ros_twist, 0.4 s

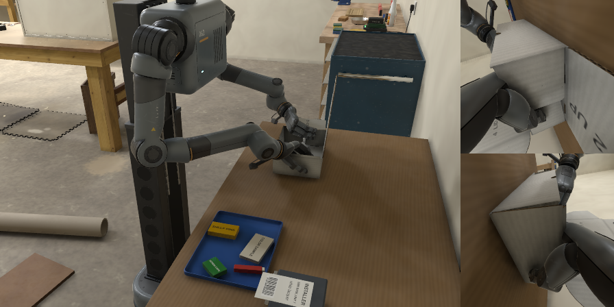R 431 68 35, 68 19 -71, -9 98 18, 13, tips 14 32 122, 25 61 123, 6 62 123, -14 62 121. L 405 297 52, 91 7 -42, -8 100 0, 0, tips 17 -37 123, 24 -51 125, 6 -51 124, -13 -50 119. Base. Camera 660 -1161 741, -34 82 -47, 93 37 -2

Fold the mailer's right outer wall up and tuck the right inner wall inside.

right_twist: {linear: {x: -0.001, y: 0.000, z: 0.005}, angular: {x: 0.00, y: 0.00, z: 0.00}}
right_gripper: {position: 0.000}
right_thumb: {thumb_x: 0.000, thumb_y: 0.003, thumb_z: -0.001}
right_index: {index_x: 0.000, index_y: -0.004, index_z: 0.000}
right_middle: {middle_x: 0.000, middle_y: 0.000, middle_z: 0.000}
right_ring: {ring_x: 0.000, ring_y: 0.000, ring_z: 0.000}
left_twist: {linear: {x: 0.000, y: 0.000, z: 0.000}, angular: {x: 0.00, y: 0.00, z: 0.00}}
left_gripper: {position: 0.000}
left_thumb: {thumb_x: 0.000, thumb_y: 0.000, thumb_z: 0.000}
left_index: {index_x: 0.000, index_y: 0.000, index_z: 0.000}
left_middle: {middle_x: 0.000, middle_y: 0.000, middle_z: 0.000}
left_ring: {ring_x: 0.000, ring_y: -0.003, ring_z: 0.002}
cmd_vel: {linear: {x: 0.000, y: 0.000}, angular: {z: 0.000}}
